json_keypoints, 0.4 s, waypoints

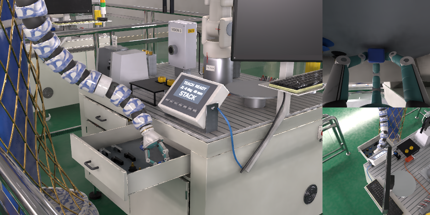R 672 -188 32, 52 -41 -75, 83 44 34, 26, tips 0 -26 146, 20 13 146, -11 7 143. Camera 916 -1732 804, -15 94 -32, 99 16 -1
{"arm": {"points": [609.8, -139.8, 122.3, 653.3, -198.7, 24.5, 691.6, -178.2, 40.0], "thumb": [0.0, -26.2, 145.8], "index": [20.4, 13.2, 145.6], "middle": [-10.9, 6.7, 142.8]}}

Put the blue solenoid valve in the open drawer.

{"arm": {"points": [609.6, -140.1, 122.3, 650.4, -200.1, 23.2, 693.8, -176.9, 40.8], "thumb": [0.0, -30.0, 145.8], "index": [23.8, 15.0, 145.7], "middle": [-14.1, 8.4, 142.9]}}
